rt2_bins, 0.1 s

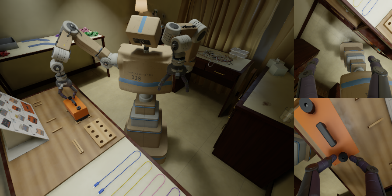R 276 -505 920, 0 -1 -100, 26 -97 0, 32, tips 0 -25 146, 0 24 147. L 371 173 1113, 0 0 -100, 0 -100 0, 126, tips 0 75 146, 0 -74 147. Base. Camera 995 81 1556, -77 -6 -64, -9 100 2

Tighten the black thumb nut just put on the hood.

0 128 128 128 128 128 128 190 128 128 128 128 128 128 128 128 128 128 128 128 0 128 128 128 128 128 128 128 128 128
